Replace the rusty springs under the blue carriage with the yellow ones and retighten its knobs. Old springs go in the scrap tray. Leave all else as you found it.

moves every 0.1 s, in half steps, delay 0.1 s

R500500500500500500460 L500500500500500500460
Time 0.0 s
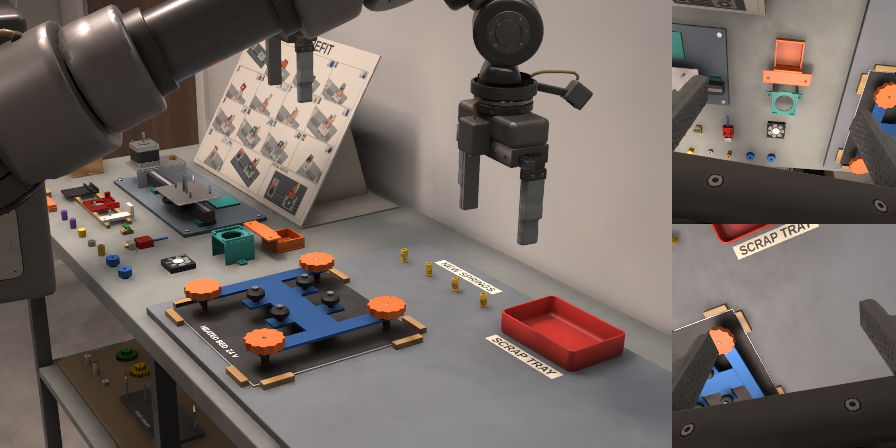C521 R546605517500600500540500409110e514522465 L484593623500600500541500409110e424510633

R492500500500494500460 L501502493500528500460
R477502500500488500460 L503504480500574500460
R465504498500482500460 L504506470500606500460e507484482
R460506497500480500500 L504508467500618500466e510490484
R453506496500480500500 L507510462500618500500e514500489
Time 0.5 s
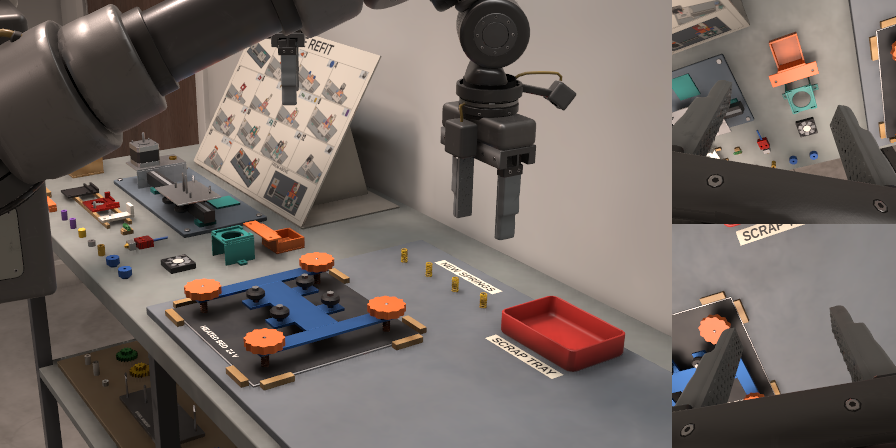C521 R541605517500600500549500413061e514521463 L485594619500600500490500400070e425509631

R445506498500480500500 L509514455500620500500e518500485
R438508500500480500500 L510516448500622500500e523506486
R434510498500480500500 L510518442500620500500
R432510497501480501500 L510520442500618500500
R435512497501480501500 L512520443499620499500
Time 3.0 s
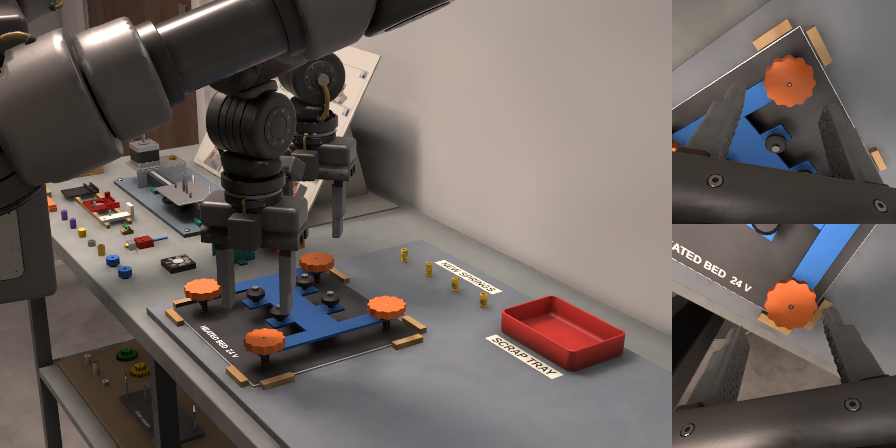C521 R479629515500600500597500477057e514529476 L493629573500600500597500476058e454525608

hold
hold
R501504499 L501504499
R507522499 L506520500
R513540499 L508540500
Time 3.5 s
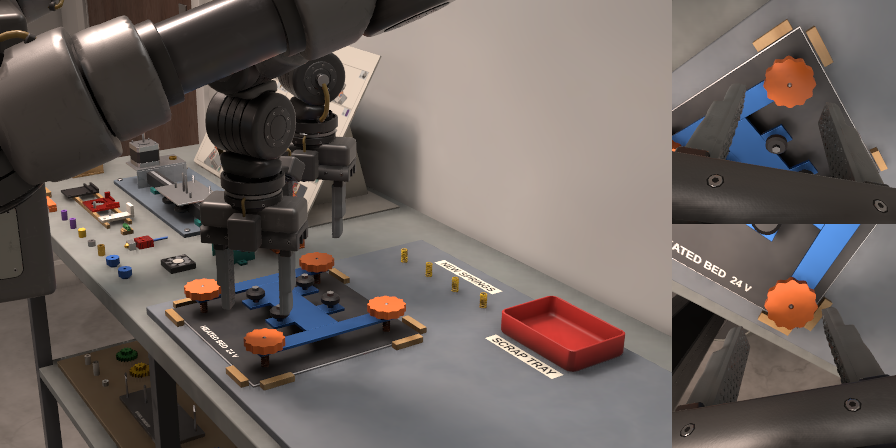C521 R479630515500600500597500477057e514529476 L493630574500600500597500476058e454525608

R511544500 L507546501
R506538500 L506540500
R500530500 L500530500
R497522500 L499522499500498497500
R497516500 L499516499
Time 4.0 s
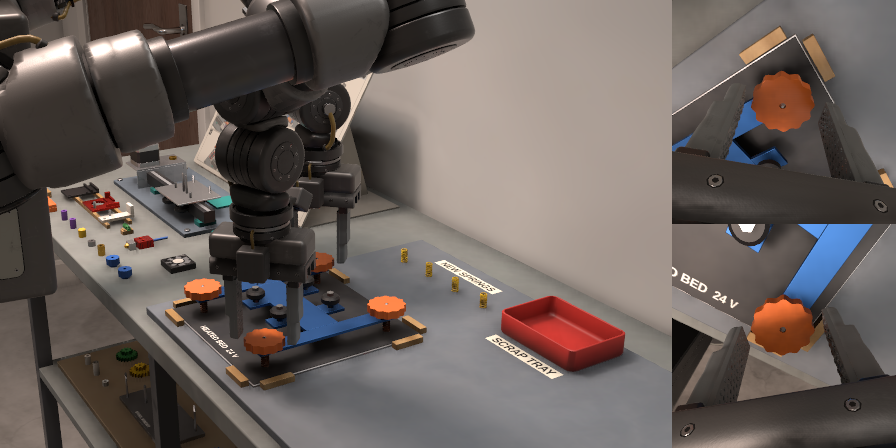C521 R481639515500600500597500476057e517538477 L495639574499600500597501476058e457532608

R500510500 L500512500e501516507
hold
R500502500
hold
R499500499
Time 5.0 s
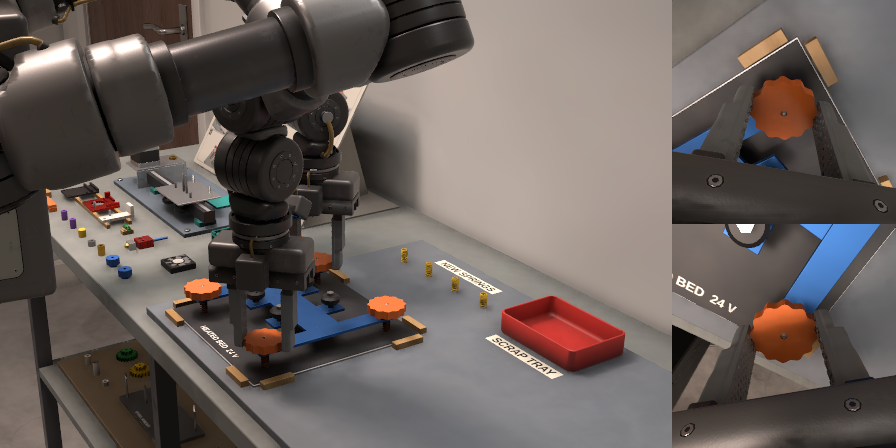C521 R481641515500600500597500476046e517540478 L495641574500600500597500477046e458535609

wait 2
R500500500500476500500 L500500500500478500500
R500500500500432500500e497494503 L500500500500438500500
R500500500500398500500 L500500500500406500500
R500500500500384500500 L500500500500392500500
R500500500500380500500 L500500500499390501490
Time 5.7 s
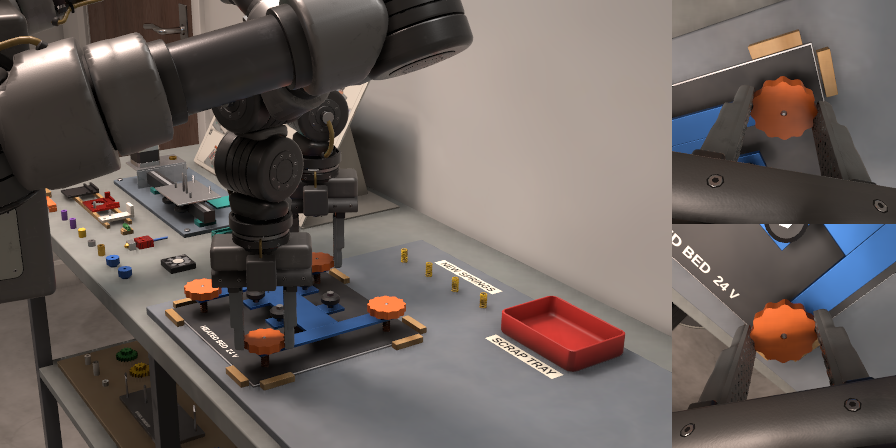C521 R481641515500600500599500515046e517540478 L495641574500600500599500512046e458537610

R500500500500382500500e499494501 L500500500499392501500
R500500500500382500500 L500500500499392501500
R500498500500382500500 L500500500499392499500
R500498500500382500500 L500500500499390499500
R500500500500382500500e499494501 L501500501497390500500e499518510
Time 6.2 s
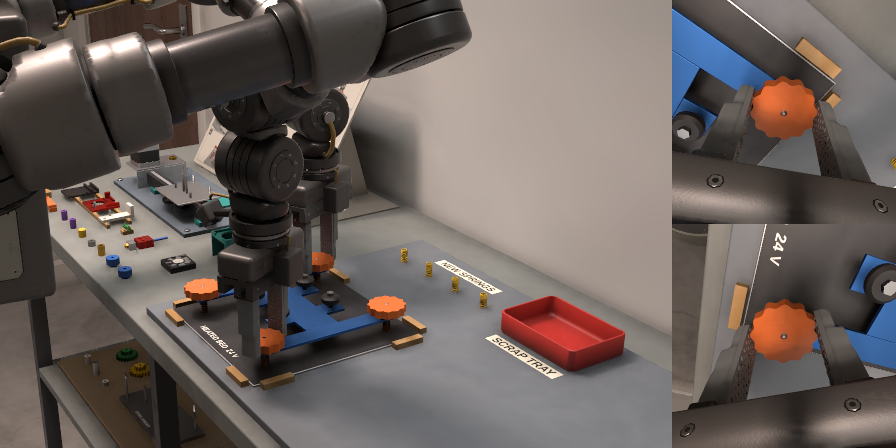C521 R481641515500600500539500592046e517539478 L494641574500600501549499587046e458543613

R500500500500382500500 L501500501497392500500
R500498500500380500500 L501500501499390499500
R500498500500382500500 L501500501499390499500e497512508
R500500500500380500500 L501500501499390499500e497500506
R499500499500380500500 L501500501499390499500
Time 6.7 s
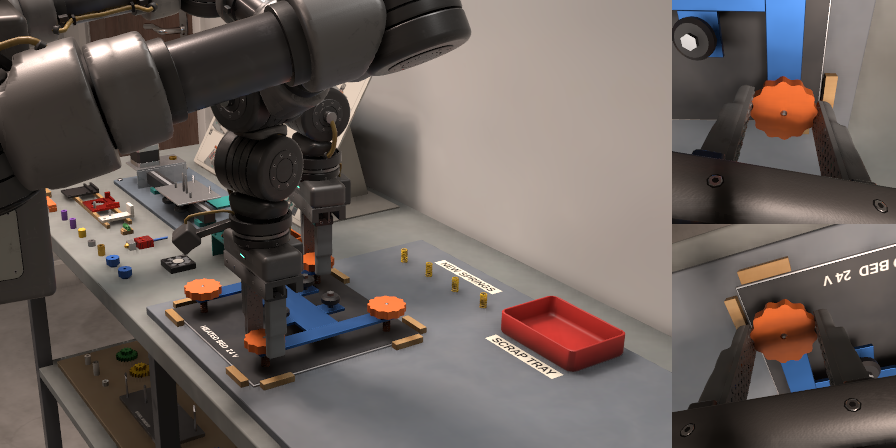C521 R481641515500600500442500582046e516539479 L494641573500600501458499591046e457548615

R499498499500380500500e497494500 L501500501499390499500e500496503
R499498499500382500500 L501500501499390499500e497494503
R499500499500382500500 L501500501499392499500
R499498499500382500500e500494500 L500500503499392499500e496500504
R499498499500382500500 L500500503500392497500
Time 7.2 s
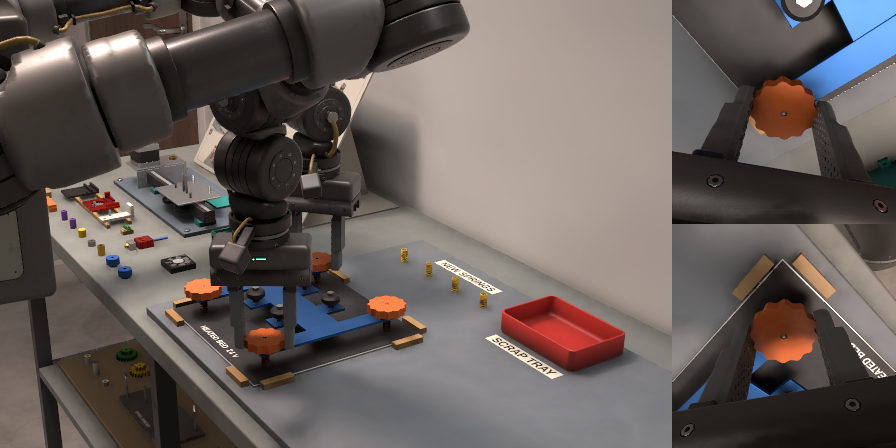C521 R481641515500600500400500493046e516538479 L495641573499600500402499519046e457548615

R499498499500380500500 L500500503500390497500e497502506
R499498499500382500500 L500500503501390499500e499494501
R499500499500380500500 L499500501501390499500
R499500499500380500500e499494501 L499500501501390499500e499498499
R499500499500382500500 L499500501500392500500e500490497
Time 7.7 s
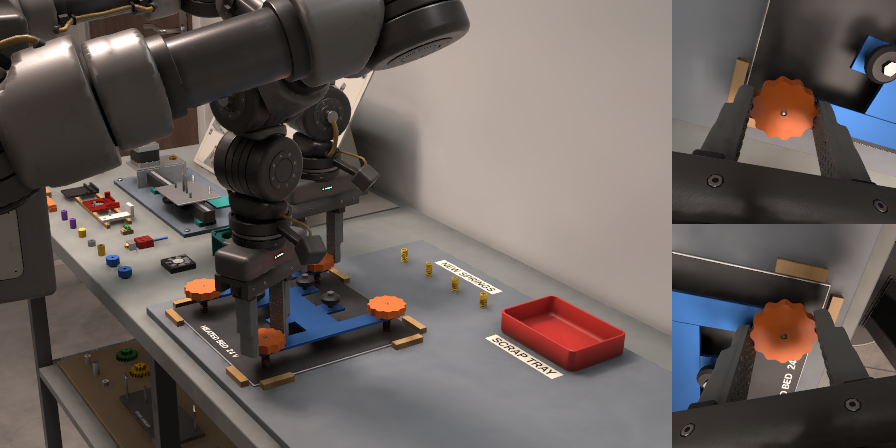C521 R481641515500600500454500411046e516538479 L495641573500600500427500432046e457548615

R499498499500382500500 L499500501500390500500
R499500499500406500500 L499500501500414500500
R500500500500448500500 L499500501500454500500
hold
hold
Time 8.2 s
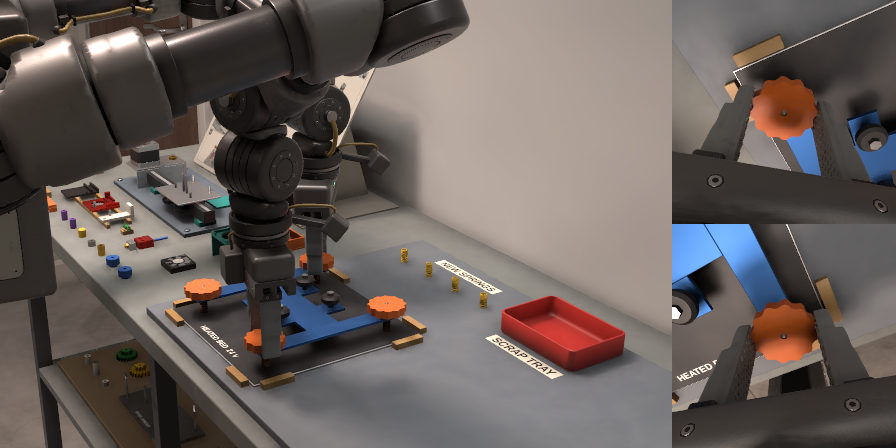C521 R481641515500600500534500406046e516537479 L495641574500600500493500400046e457549616

hold
R499500499500500500510 L499500501500500500510
R499500499500500500509
hold
hold
R500498500500524500500 L501498499500524500500
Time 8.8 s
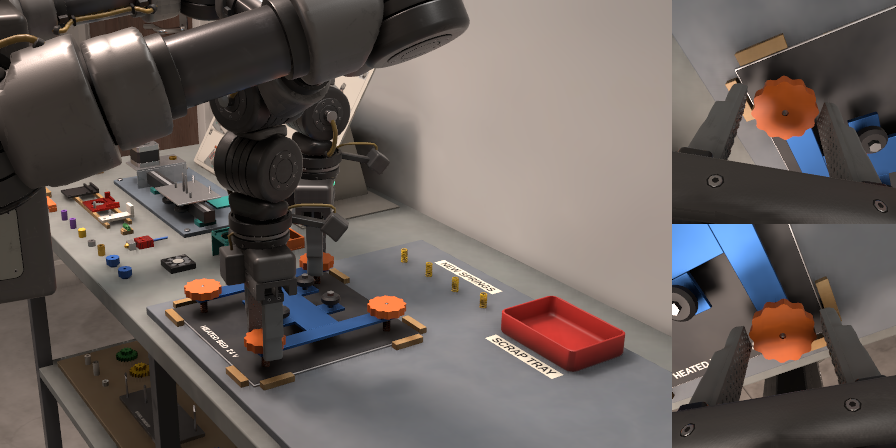C521 R481641515500600500535500406055e516537479 L494641574500600500495500400056e457549616

R500498500500568500500 L501498499501568499500
R500500500500602500500e499498501 L501500499501602499500e501476490
R500500500500614500500 L499500499500614500500
R500500500500616500500 L499500499500616500500
R500500500500618500500 L500500500500618500500e503474486
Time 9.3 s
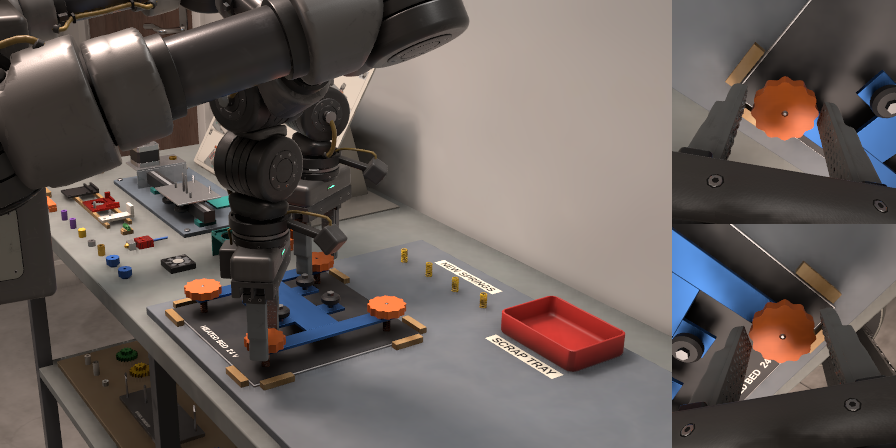C521 R481641515500600500478500403055e516537479 L495641574500600500441500420056e457545615

R500500500500616500500 L500500500500616500500
R500500500500618500500e500498500 L500498500500618500500
R500500500500618500500 L499500499501618499500
R500500500500618500500 L499498499501618499500
R500500500500616500500 L500500500500616500500e503476483
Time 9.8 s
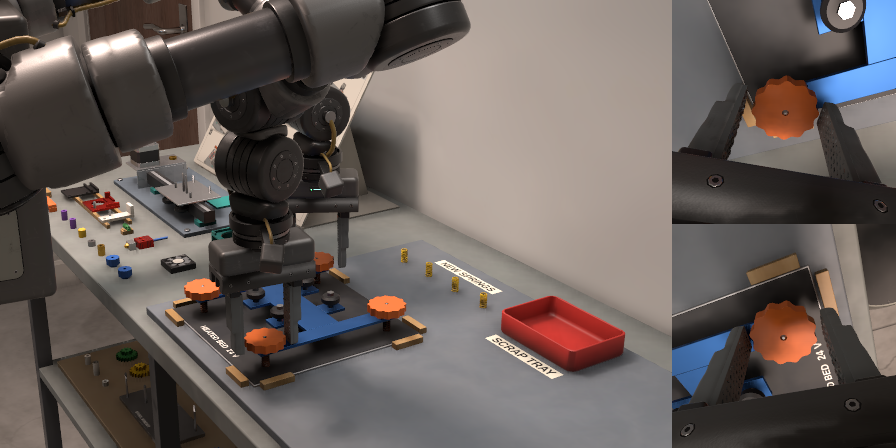C521 R481641515500600500405500468055e516538479 L495641574500600500400500508056e458539612

R500500500500616500500 L501498501500616500500
R500500500500616500500e499498504 L500500500500616500500e500486489
R500500500500616500500 L499500499501616499500
R499498501500618500500 L500500500501618499500e501498496
R500498500500618500500 L500498500500618500500e500502503
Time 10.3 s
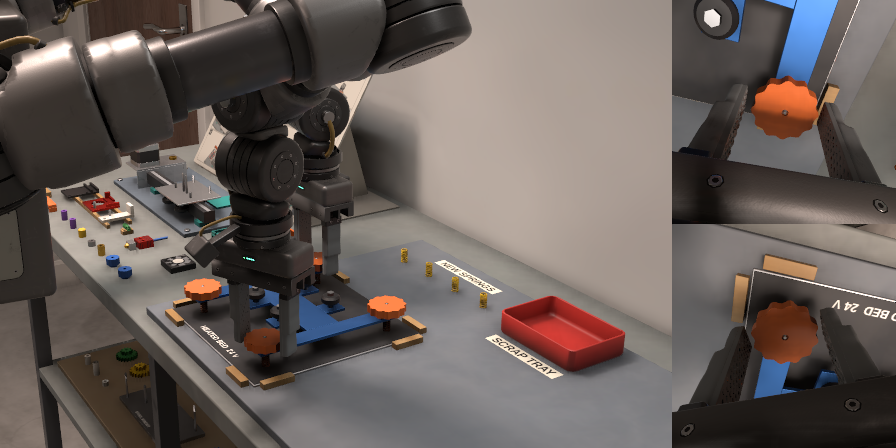C521 R481641515500600500422500562055e516538478 L495641573500600500453500588056e458535608

R500500500500616500500 L500500500500618500500e499502504
R500500500500616500500 L500500500500616500500e500504503
R500500500500616500500 L500500500500616500500
R500500500500618500500 L500500500500616500500e499502504
R500500500500618500500 L500500500501618499500
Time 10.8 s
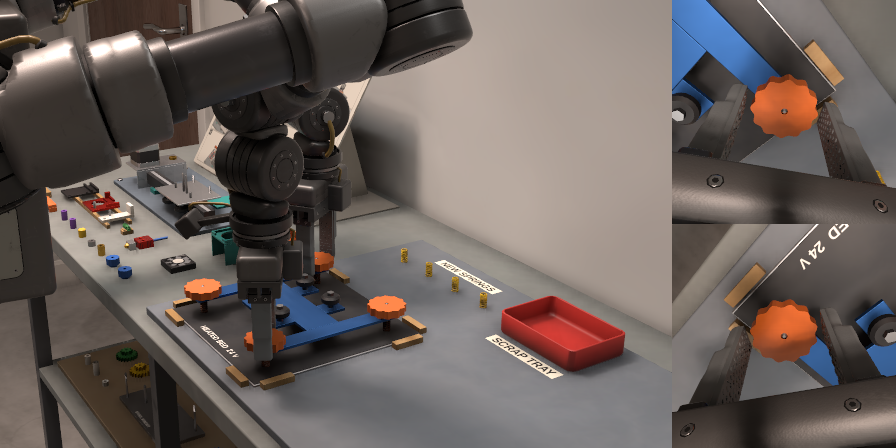C521 R481641515500600500510500599055e517539478 L495641574500600500550500587056e458535608

R500500500500618500500e499498501 L500500500501618499500e499502504
R500500500500618500500 L500498500500618500500
R500500500500616500500 L499500499500618500500e500504503
R500500500500616500500 L500500500500618500500
R500500500500618500500 L500500500500618500500
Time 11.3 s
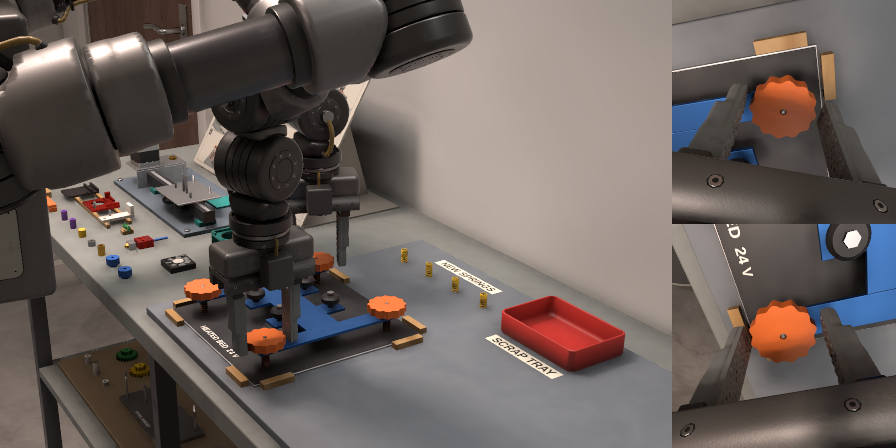C521 R481641515500600500590499544055e517539478 L495641574500600500600500504056e458534608

R499500499499596501500 L500498500500594500500
R499500499500550500500e500496500 L500498500500550500500
R500500500500516500500
hold
hold
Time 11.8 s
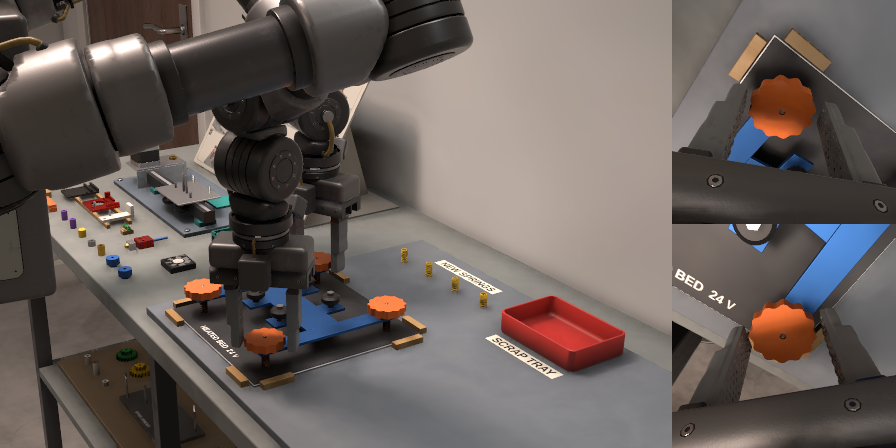C521 R481641515500600500599500483055e517540478 L495641574500600500583500444056e458532607

R500500500500500500483 L500500500500500500482
L499500499
hold
hold
hold
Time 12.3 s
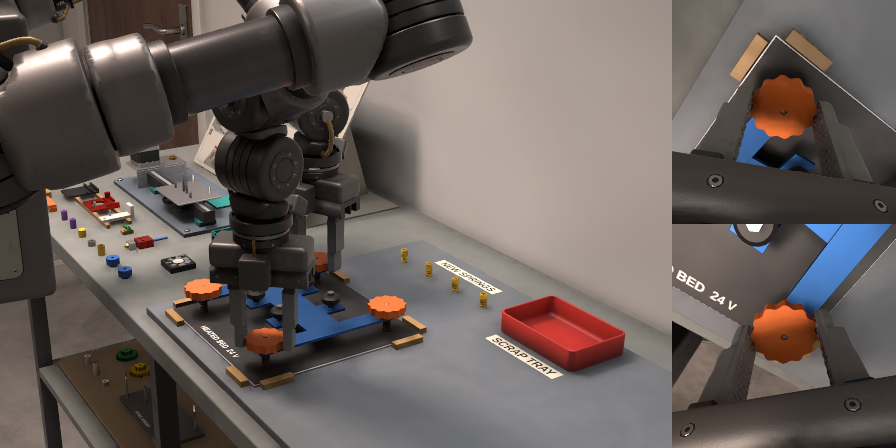C521 R481641515500600500598500483046e517540478 L495641574500600500583500445046e458532607

hold
R500500500500492500500 L500500500500492500500
R500500500500454500500 L500500500500454500500
R500500500500414500500 L500500500500414500500
R500498500500390500500e499496501 L500500500500390500500
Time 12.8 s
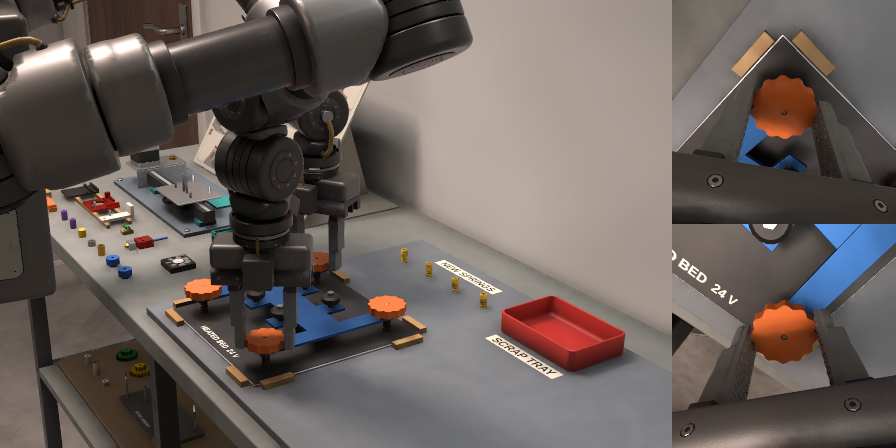C521 R481641515500600500600500502046e517540478 L495641574500600500592500462046e458533607

R500498500500384500500 L500500500500384500500
R500498500500382500500 L500500500500382500500
R500498500500382500500e497494503 L500500500500382500500
R500498500500382500500 L500500500500382500500
R500498500500384500500 L500500500500382500500
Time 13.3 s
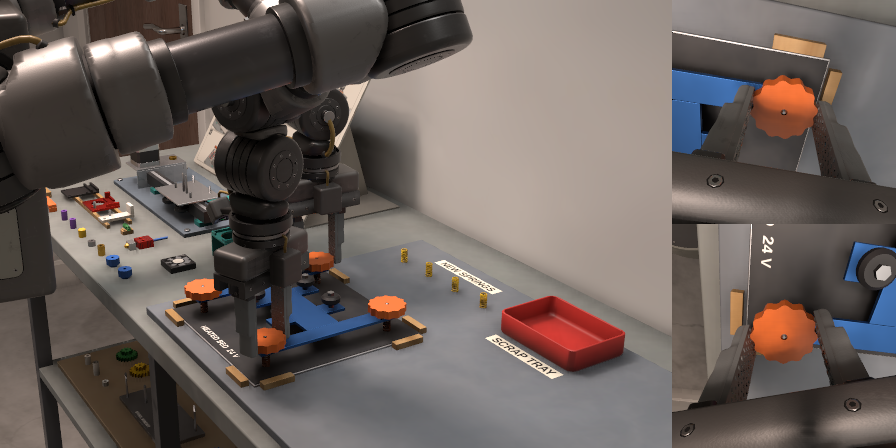C521 R481641515500600500552500585046e517539478 L495641574500600500582500557046e458539612

R500498500500384500500e499496499 L500500500500384500500
R500498500500382500500 L500500500499382499500
R500498500500382500500 L500500500499382499500
R500498500500382500500e497494503 L500500500497382500500
R500498500500382500500 L500500500497384500500e499516507
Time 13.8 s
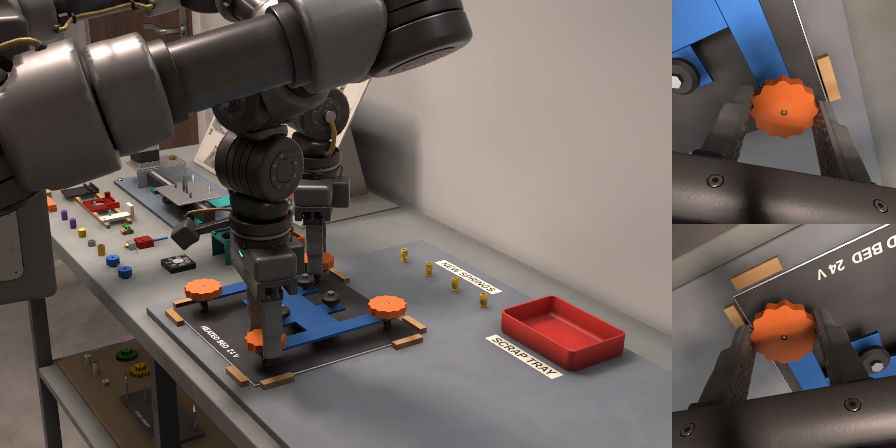C521 R481641515500600500456500590046e517539478 L495641574500600501496499600046e457546615

R500498500500384500500 L500500500497384500500e499496501
R500498500500382500500 L500500500497382500500
R500498500500382500500 L500500500499382499500e500502500
R500498500500382500500 L500500500499382499500e500502500
R500498500500384500500 L500500500499382499500
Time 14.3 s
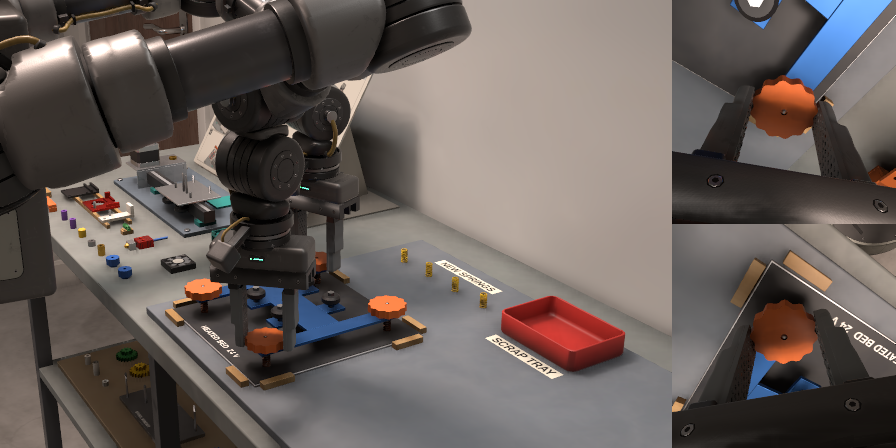C521 R481641515500600500401500511046e516538478 L495641574500600501413499550046e457548615

R500498500500382500500 L500500500499382499500e499498501
R500500500500382500500 L500500500499382499500
R497498500500382500500e496492504 L500500500499382499500e499494501
R497498500500382500500 L500500500499382499500e499496501
R497498500500384500500 L500500500499384499500
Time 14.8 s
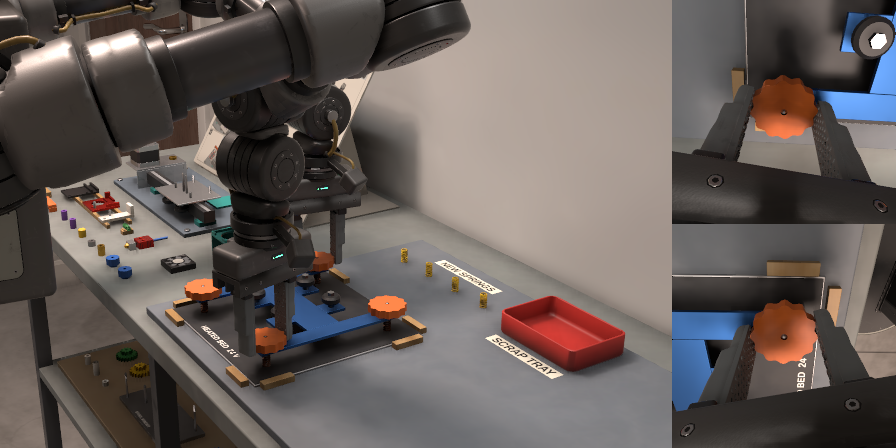C521 R481641515500600500437500422046e516538479 L495641574499600500412500453046e457548615

R497498500500382500500 L500500500499382499500e499498501
R499498499500382500500 L500500500499382499500
R499498499500390500500e497494503 L500500500500390500500e499504501
R500498500500426500500 L500500500500426500500
hold
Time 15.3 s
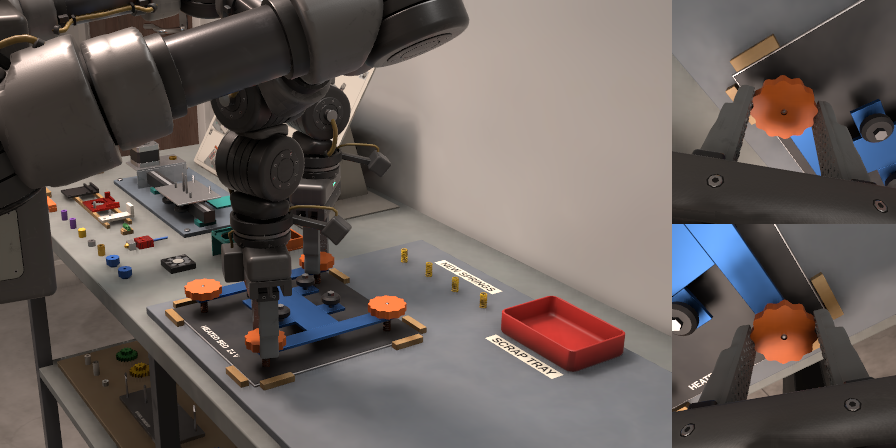C521 R481641515500600500528500404046e516537479 L495641574500600500488500401046e457548616

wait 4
R499498499
hold
hold
R499498499500500500510 L500500500500500500510
R499498499500500500509 L500500500500500500509
hold
R500498500
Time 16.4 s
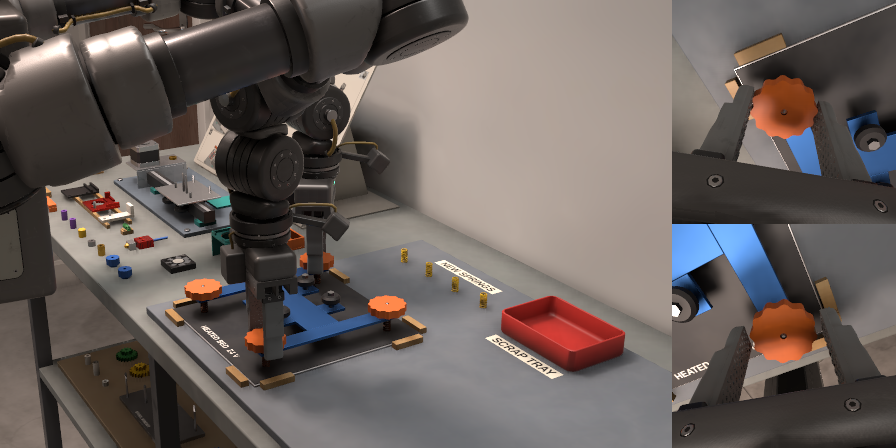C521 R481641515500600500534500406056e515536479 L495641574500600500494500400053e457548616

R500500500500524500500 L500500500500524500500
R500500500500566500500 L500500500501566499500
R500500500500600500500 L500500500501600499500
R500500500500614500500e500500500 L500498497500614500500e501476490
R500500500500616500500 L500498500500616500500
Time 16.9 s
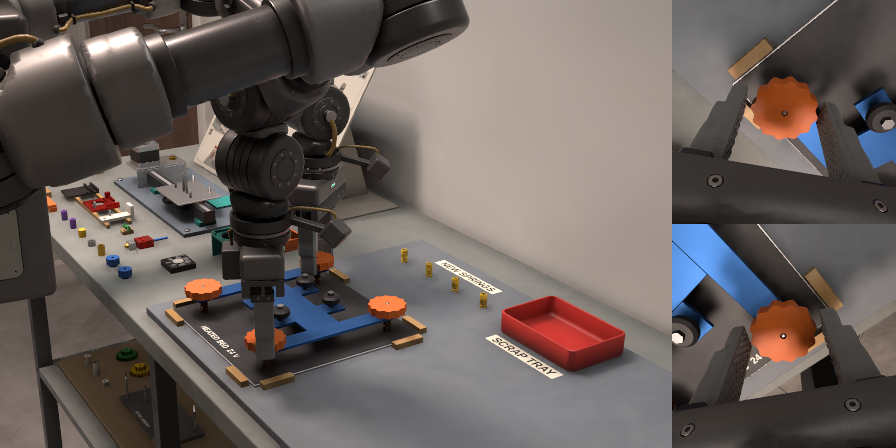C521 R481641515500600500497500400055e516537479 L495641574501600500457501410055e457547615

R500500500501618499500 L500498500500618500500
R499500501501618499500 L500500500500618500500e501474487
R500500500500616500500 L500500500500616500500
R500498500500618500500e499498501 L500500500501618499500
R499498499500616500500 L499500499501616499500
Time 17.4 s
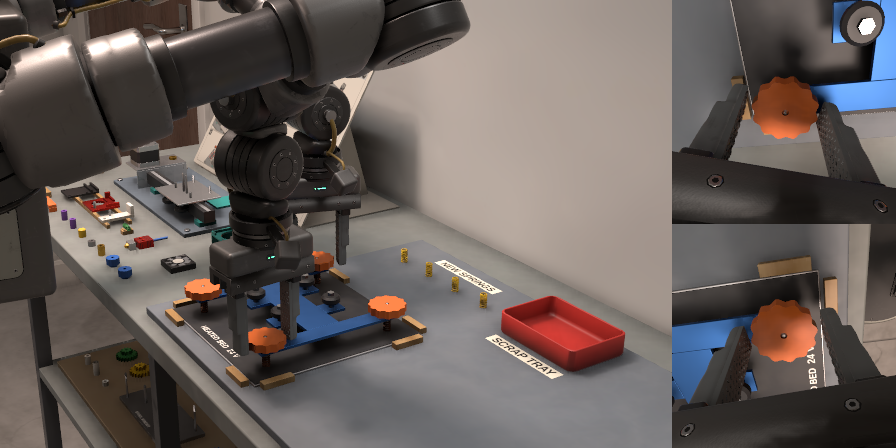C521 R481641515500600500414500449055e516538478 L495641574500600500401500488055e458541612

R499500499500618500500 L499500499500618500500e501474484
R500500500500616500500 L500498500500616500500
R500500500500618500500e500500500 L500498500500618500500
R500500500500616500500 L500500500501616499500e501494493
R500500500500618500500 L500500500501618499500
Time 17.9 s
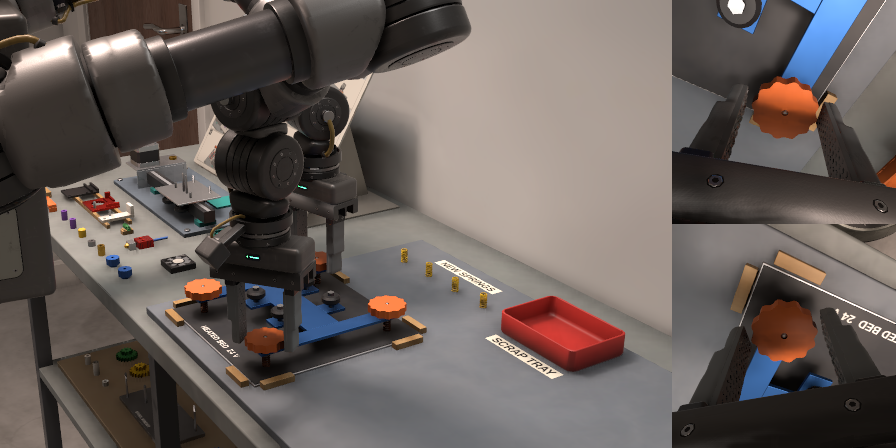C521 R481641515500600500411500545055e516538478 L495641573500600500436500577055e458535609

R499500501500618500500 L500500500500618500500e500504503
R500500500500618500500 L499500501500618500500
R500500500500616500500e500498500 L500500500500616500500e500506506
R500500500500616500500 L500498500500616500500
R500498500500618500500 L500500500500616500500e500504503
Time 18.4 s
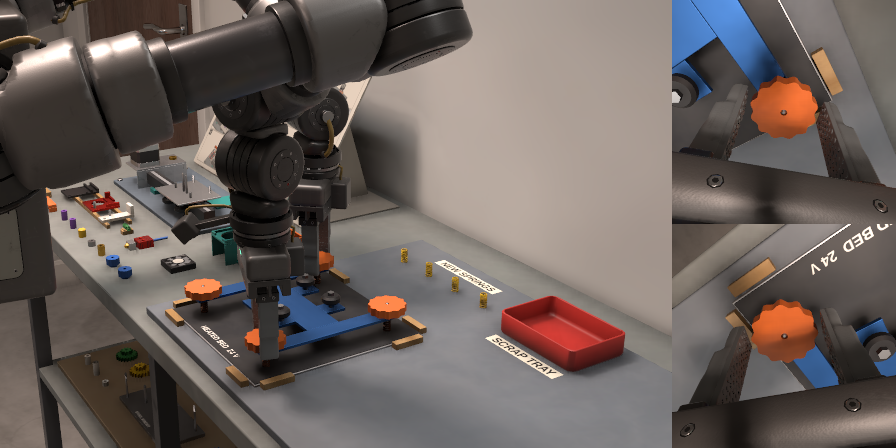C521 R481641515500600500490500600055e517539478 L495641574500600500531500595055e458534608

R500500500500618500500 L500500500501616499500
R500500500500616500500 L500500500501616499500e499504504
R500500500500614500500 L500498500500616500500
R499500499500616500500e499498501 L499500501500616500500e499502504
R499500499500616500500 L500500500500616500500e500500500
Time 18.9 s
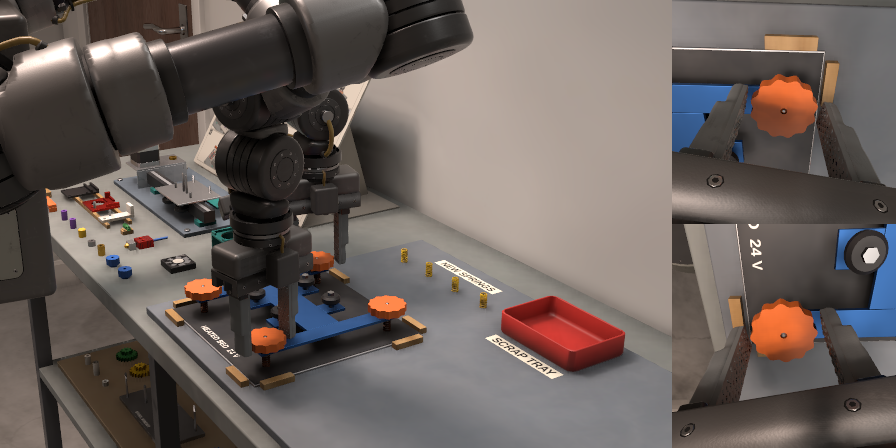C521 R481641515500600500579500561055e517539478 L495641574500600500597500525055e458535608

R500500500500616500500 L499500499500616500500
R500498500500592500500 L499500499500592500500
R500500500500552500500 L500500500500552500500
hold
hold
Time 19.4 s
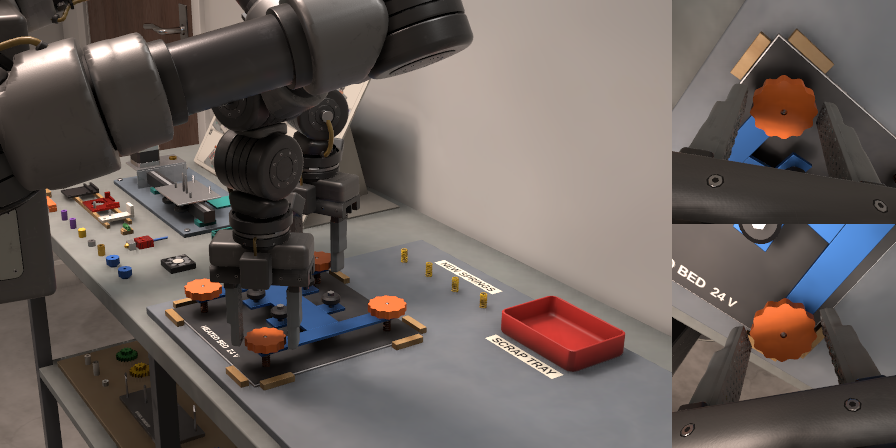C521 R481641515500600500599500486055e517540478 L495641574500600500586500448055e458533607

hold
hold
hold
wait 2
R500500500500500500483 L500500500500500500483
hold
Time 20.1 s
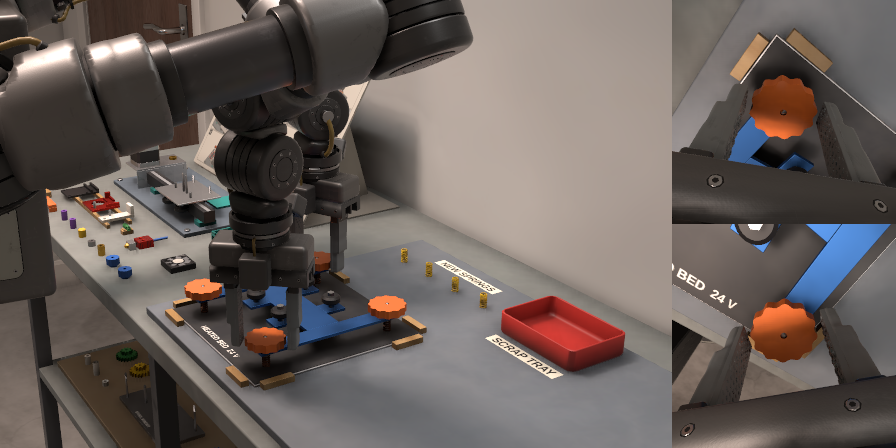C521 R481641515500600500599500484055e517540478 L495641574500600500584500446055e458533607

hold
hold
hold
hold
R500500500500476500500 L500498500500476500500
R500500500500434500500 L500498500500434500500
